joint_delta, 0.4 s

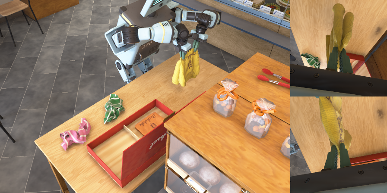R joints 152 23 -111 98 -51 75 -24, 457 -54 333, -1 16 -99, 100 -2 -1, 8. L joints 118 30 -67 103 104 -96 -14, 454 68 331, 0 -32 -95, 100 -2 1, 7. Torso joints 434. Base. Camera 1416 -1247 1433, -54 48 -69, 68 73 -2

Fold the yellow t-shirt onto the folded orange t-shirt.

R501501501500501501500501 L500498500499500500500497 B500476500
